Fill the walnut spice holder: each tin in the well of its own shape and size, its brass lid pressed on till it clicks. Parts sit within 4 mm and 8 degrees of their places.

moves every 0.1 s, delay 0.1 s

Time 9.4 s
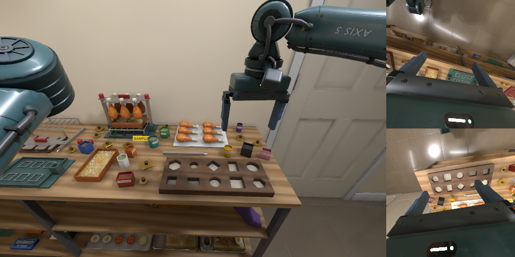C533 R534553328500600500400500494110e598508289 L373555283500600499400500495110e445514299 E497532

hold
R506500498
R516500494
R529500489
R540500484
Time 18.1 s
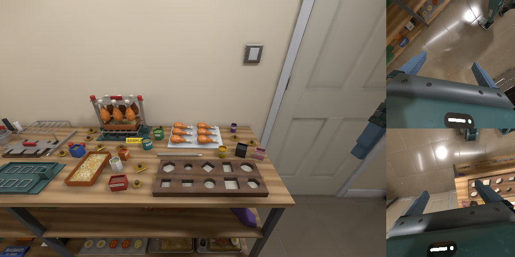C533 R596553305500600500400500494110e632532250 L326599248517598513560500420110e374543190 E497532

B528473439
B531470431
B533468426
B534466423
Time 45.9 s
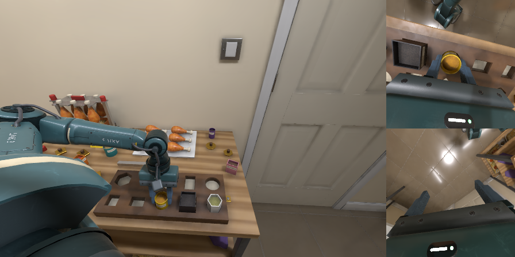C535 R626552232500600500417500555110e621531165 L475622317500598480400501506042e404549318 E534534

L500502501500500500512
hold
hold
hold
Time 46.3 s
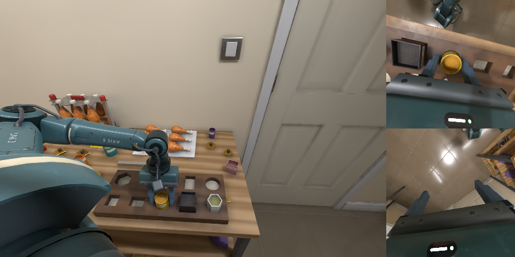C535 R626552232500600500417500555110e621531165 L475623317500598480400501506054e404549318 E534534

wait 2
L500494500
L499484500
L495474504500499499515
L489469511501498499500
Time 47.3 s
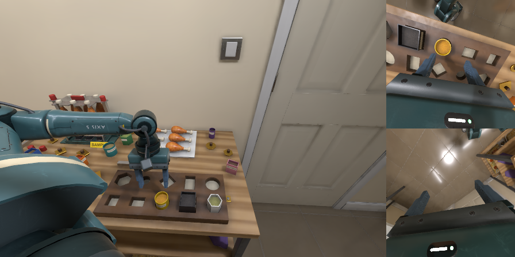C535 R626552232500600500417500555110e621531165 L465609327502598482400502498069e394544307 E534534

L460502538504492501500
L460503538504492501500
L459503538504492501500
L460503538503492501500
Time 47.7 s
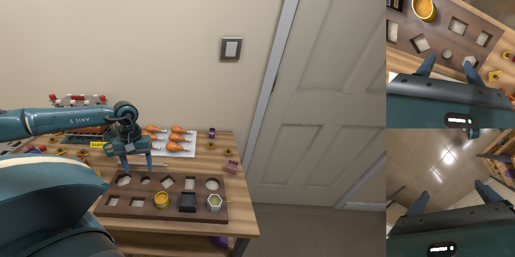C535 R626552232500600500417500555110e621531165 L448609343503599487401501487069e390542301 E534534

L460503538503491501500
L459502538504491501500
L459502538504492501500
L459502538504492501500
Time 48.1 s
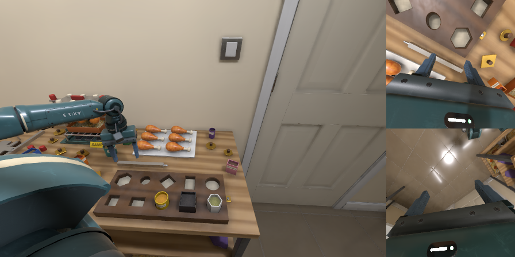C535 R626552232500600500417500555110e621531165 L431610358503600492403501474069e390541301 E534534

L460503538504492502500
L460503538504491502500
L461504538503492502500
L463505536503492501500
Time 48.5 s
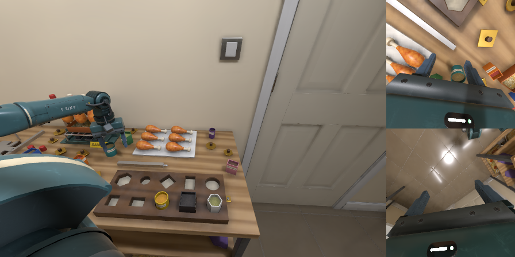C535 R626552232500600500417500555110e621531165 L416611372502600496407501464069e392542304 E534534

L470509530503494501500
L481512519502496501500
L491511510501498501500
L497506504
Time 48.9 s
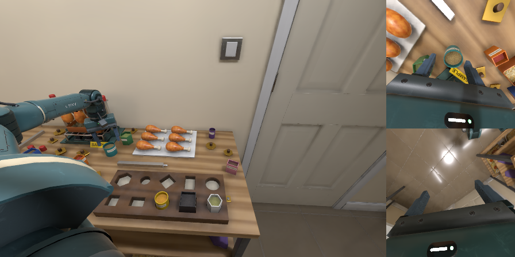C535 R626552232500600500417500555110e621531165 L402615384501600500410501456069e397546311 E534534

hold
hold
L498504497501500501500
L497508495
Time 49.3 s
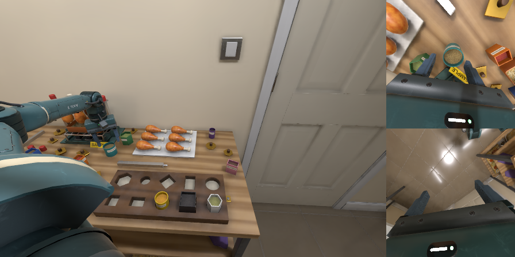C535 R626552232500600500417500555110e621531165 L402616385501600500410501456069e397546311 E534534

L497513496500500501500
L499516499
L500516500
L501512500
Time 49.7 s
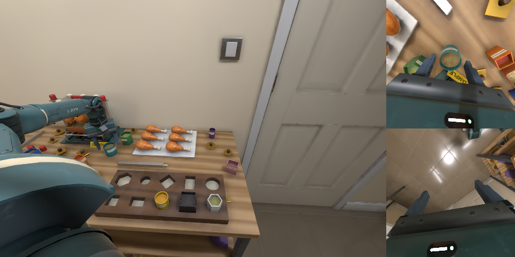C535 R626552232500600500417500555110e621531165 L401621384499600500410500456069e397546311 E534534

hold
L500502500
hold
L500500500500500500460
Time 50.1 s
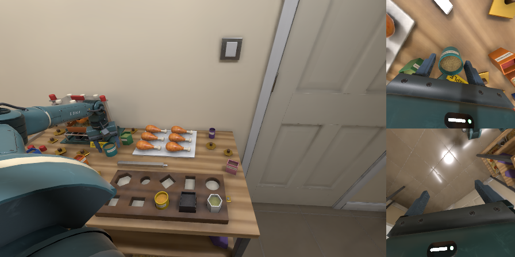C535 R626552232500600500417500555110e621531165 L401624384500600500410500456069e398547312 E534534

L500500500500500500460
L500500500500500500460
L500500500500500500460
L500500500500500500490
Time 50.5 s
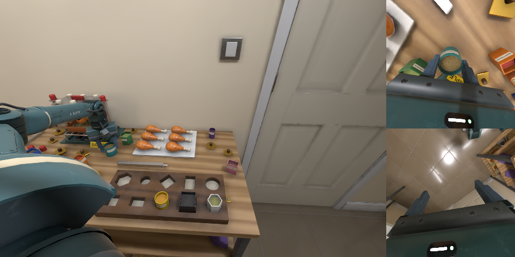C535 R626552232500600500417500555110e621531165 L401624384500600500410500456051e398547312 E534534

L500500500500500500490
L500500500500500500490
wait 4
L500490500
L501478499
L505464498
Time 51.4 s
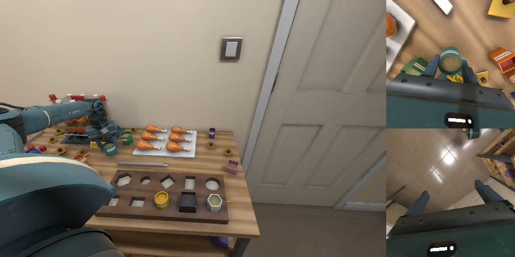C535 R626552232500600500417500555110e621531165 L401622384499600500410500456051e397546311 E534534

L511458495500501500500
L523463491500503500500
L535473486499505500500
L544486482499506500500
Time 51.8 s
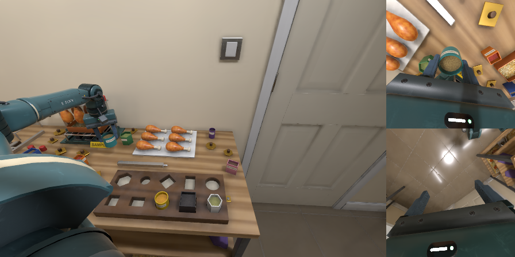C535 R626552232500600500417500555110e621531165 L408606381499600501409500458051e394543308 E534534

L548495480500506500500
L550500479500506500500
L551500480499506499500
L552500480499507499500
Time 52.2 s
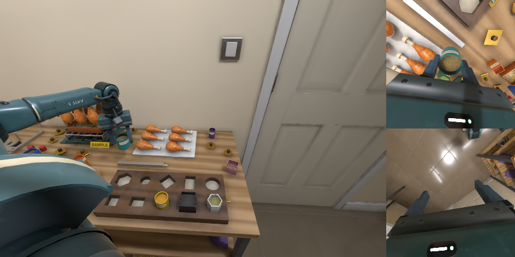C535 R626552232500600500417500555110e621531165 L431604372499600501406499467051e394543307 E534534

L551500479500507500500
L551501479500506500500
L551500479500506500500
L550500479499507500500
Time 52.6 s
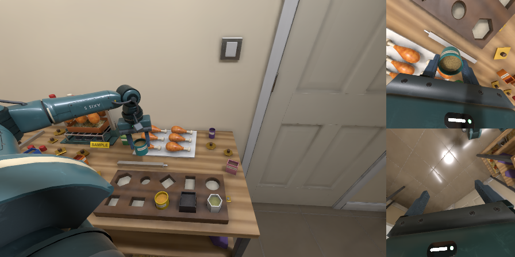C535 R626552232500600500417500555110e621531165 L453604363499600501403499476051e398545312 E534534

L550500479499507499500e518506520
L550500480500506499500e522505521
L552499480500506500500e525505523
L551500479500507500500
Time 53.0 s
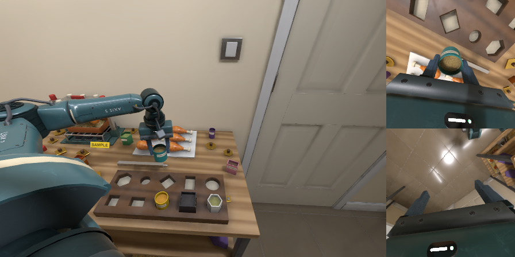C535 R626552232500600500417500555110e621531165 L471604356500600501401500484051e404547318 E534534

L550500480500507500500
L550500480500507500500
L551500479500506500500
L551500479500506500500
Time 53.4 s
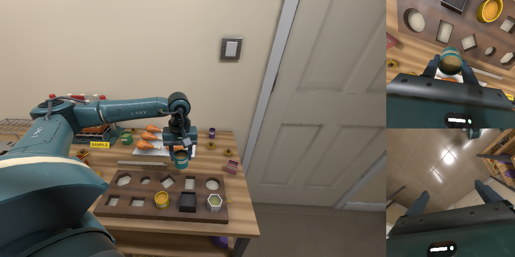C535 R626551232500600500417500555110e621531165 L495604346499600501400499495051e422551331 E534534

L551500480500506499500
L548504481500506499500
L544508482500506500500
L530513487500504500500
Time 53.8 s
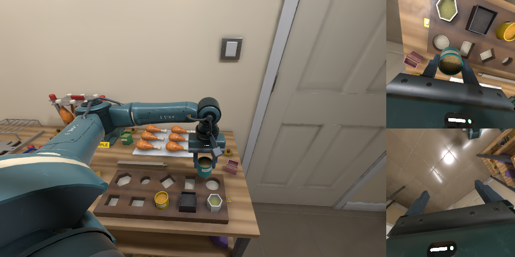C535 R626551232500600500417500555110e621531165 L513605339500600501400500503051e436553336 E534534

L516515493500502500500
L505510498
hold
hold
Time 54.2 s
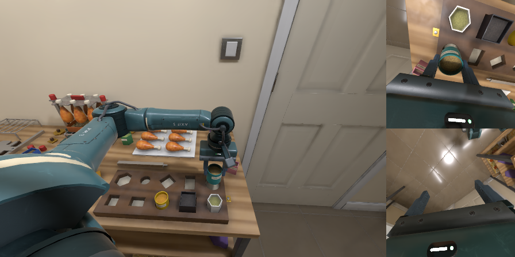C535 R626551232500600500417500555110e621531165 L520610336499600501400499506051e445556337 E534534

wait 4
L499500501
hold
hold
hold
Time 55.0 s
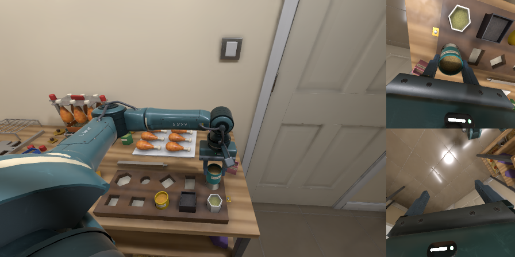C535 R626551232500600500417500555110e621531165 L519610336500600501400499506051e444556337 E534534

L500510500499500499500
L500520501
L500526502499500499500
L501524501
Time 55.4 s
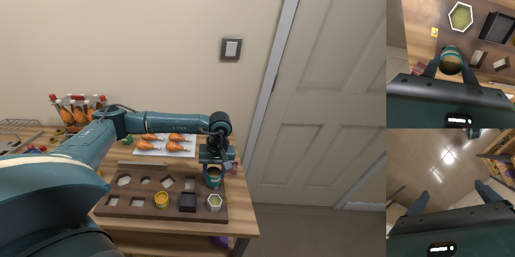C535 R626551232500600500417500555110e621531165 L519615337500600500400500506051e444558337 E534534

L500519500
L500513499
L500506500
L500502500
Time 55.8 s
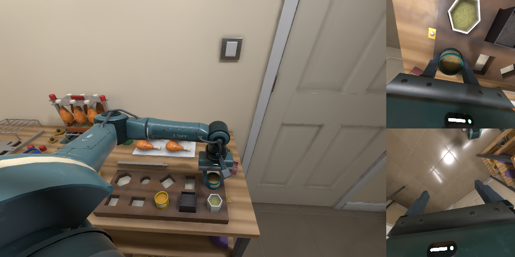C535 R626551232500600500417500555110e621531165 L520622337501600500400501506051e444561336 E534534

hold
hold
L500502500500500500512
hold
hold
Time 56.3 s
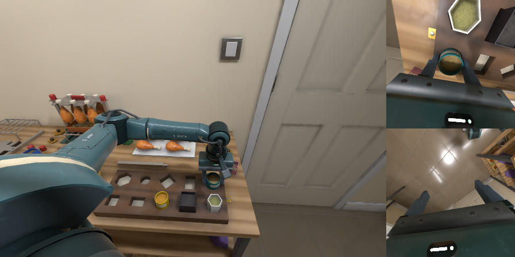C535 R626552232500600500417500555110e621531165 L520622337501600500400501506063e444562336 E534534

hold
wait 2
L500495501
L500486502
L501478509501502500500
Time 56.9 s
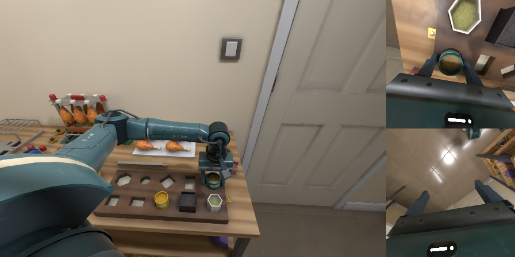C535 R626551232500600500417500555110e621531165 L520621337501600500400501506063e444561336 E534534

L502475520502503500500
L502480533503504500500
L504488545504506499500e506488503
L504496551504507499500
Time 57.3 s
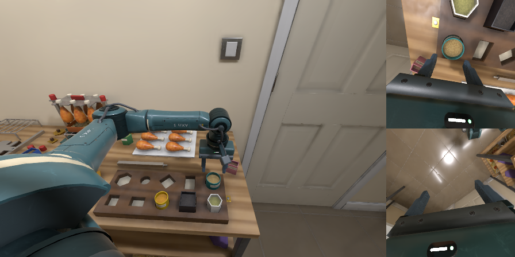C535 R626551232500600500417500555110e621531165 L520613345501600502400501510063e445557337 E534534

L504498554505507499500
L504500553505507499500
L505500553505507499500
L505501552505507499500
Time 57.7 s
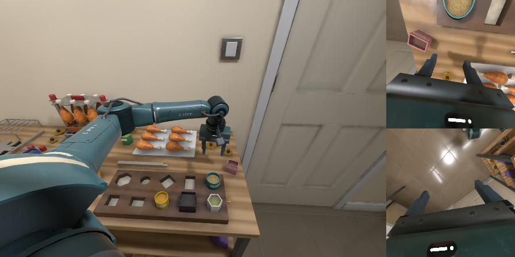C535 R626552232500600500417500555110e621531165 L521612366502600508402501520063e449555338 E534534

L505502553505507499500
L505509548505506499469
L505518541504505499500
L503524527503503499500
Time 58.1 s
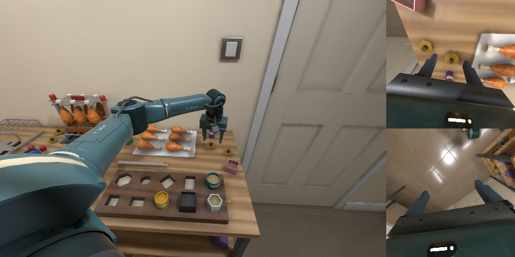C535 R626552232500600500417500555110e621531165 L523613388505599514404500529059e459554338 E534534

L502524515
L501518506
L501509502501500500500
hold
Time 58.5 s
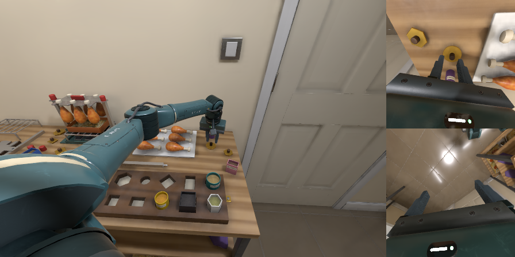C535 R626552232500600500417500555110e621531165 L524622396506599516405500532032e465558337 E534534

hold
hold
L498505501
L497511502
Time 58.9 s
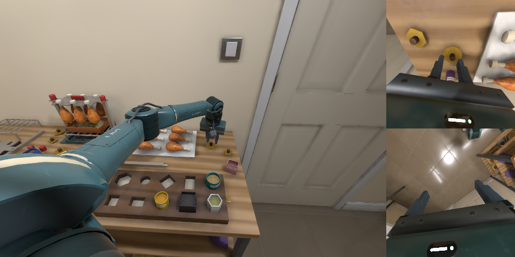C535 R626552232500600500417500555110e621531165 L524622396506598517405500532032e466558337 E534534

L497514502
L499512501
hold
hold
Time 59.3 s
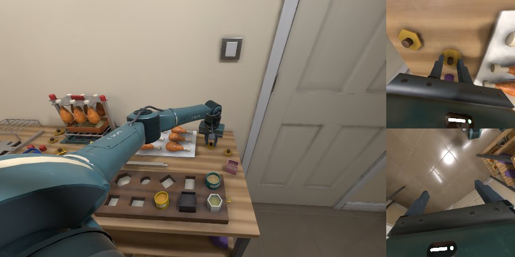C535 R626552232500600500417500555110e621531165 L523628397505598516405500532032e466561337 E534534

L501500500
L501500500500501500468
hold
L500500500500500500500
hold
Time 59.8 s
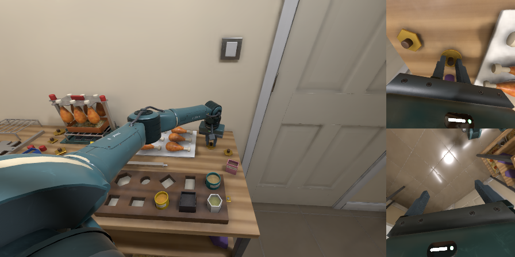C535 R626552232500600500417500555110e621531165 L523628397506598516405500533016e467561337 E534534

hold
hold
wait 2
L500491499
L499479498
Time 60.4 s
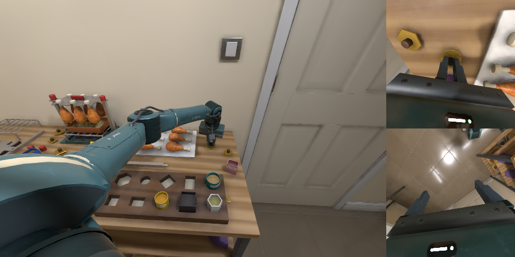C535 R626552232500600500417500555110e621531165 L523628396506598516405500532014e467561337 E534534

L498465493
L498460486
L498462474
L497471463
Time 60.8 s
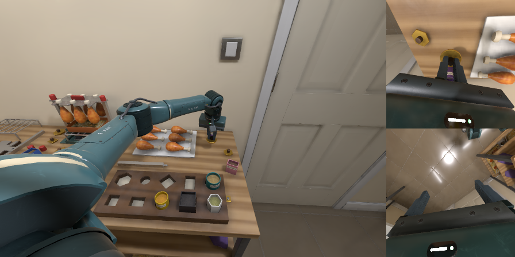C535 R626552232500600500417500555110e621531165 L523612391506598517405500532014e458554338 E534534

L496482453
L496492450
L496497447
L497498448
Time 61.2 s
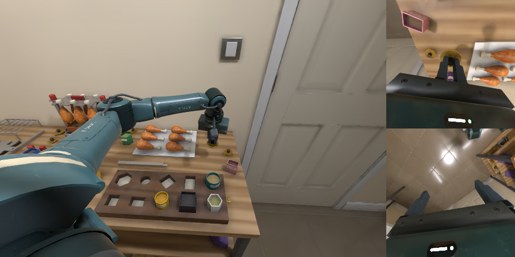C535 R626552232500600500417500555110e621531165 L522606373506598517405500532014e449552338 E534534

L497498448
L497498447
L497499448499500501500
L497499452
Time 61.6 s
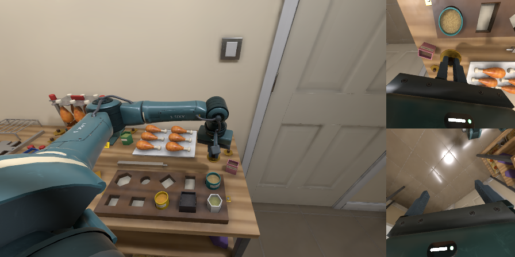C535 R626552232500600500417500555110e621531165 L520605348506598517405500532014e442553337 E534534

L498499462
L498499473
L499500486
hold
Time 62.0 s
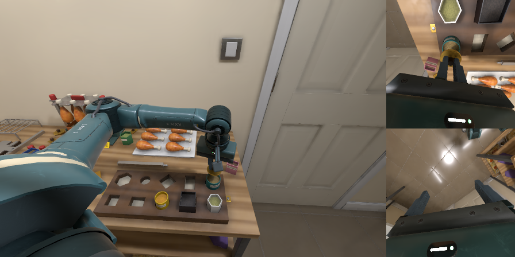C535 R626552232500600500417500555110e621531165 L519605336506598516405500532014e442553337 E534534

hold
hold
hold
L501509501
L501518502501500500500
